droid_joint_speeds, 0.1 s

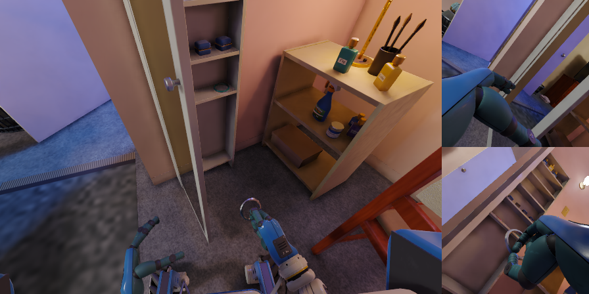R joints -50 15 -22 132 -33 13 32, 334 -113 399, 77 28 -57, 54 19 82, 0, tips 18 35 106, 19 54 108, 6 45 63. L joints -56 15 -20 130 -22 13 103, 298 121 399, 62 -77 -13, -78 -62 -3, 96, tips 15 12 123, 21 -106 124, 4 -106 125. Torso joints 142. Base. Head -5 48. Camera 128 -7 931, 67 -6 -74, -9 -100 0

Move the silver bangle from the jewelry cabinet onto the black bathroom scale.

[-0.01, 0.00, 0.00, 0.01, 0.00, 0.00, 0.00, 1.00, 0.000, 0.000, 0.000, 0.000, 0.000, 0.000, 0.000, 0.000, 0.000, 0.00, 0.00, 0.00, 0.00, 0.00, 0.00, 0.00, 0.00, 0.000, 0.000, 0.000, 0.000, 0.000, 0.000, 0.000, 0.000, 0.000, 0.000, -0.003, 0.000, -0.01, 0.00, 0.00]
